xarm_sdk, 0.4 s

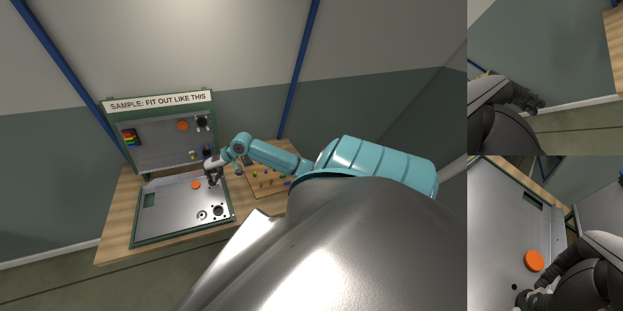R 404 -312 83, 3 1 -100, 83 56 3, 0, tips 16 38 124, 17 59 125, 7 45 63. L 362 302 255, 0 0 -100, -100 0 0, 96, tips 15 12 123, 21 -106 124, 4 -106 125. Base. Head -50 46. Camera 84 -61 633, 45 -53 -72, -76 -65 0
right.set_servo_cartesian([404.2, -311.7, 83.3, 178.2, 0.3, 124.3])
right.set_gripper_position(0)
right.move_thumb(15.7, 38.0, 124.0)
right.move_index(17.3, 58.8, 125.2)
right.move_middle(6.7, 44.6, 62.9)
left.set_servo_cartesian([361.7, 302.2, 254.8, 179.9, 0.0, -90.0])
left.set_gripper_position(850)
left.move_thumb(15.2, 12.0, 123.1)
left.move_index(21.2, -105.7, 124.2)
left.move_middle(4.1, -106.2, 125.3)
base.move(0.0, 0.0, 0.0)
head.move(-49.8, 46.0)

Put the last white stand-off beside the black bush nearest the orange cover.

right.set_servo_cartesian([415.9, -284.1, 58.0, 177.5, 0.2, 126.2])
right.set_gripper_position(1)
right.move_thumb(18.5, 52.1, 119.0)
right.move_index(18.6, 45.3, 120.5)
right.move_middle(6.7, 45.3, 62.2)
left.set_servo_cartesian([361.8, 302.2, 254.6, 179.8, -0.1, -90.0])
base.move(0.2, 0.0, 0.0)
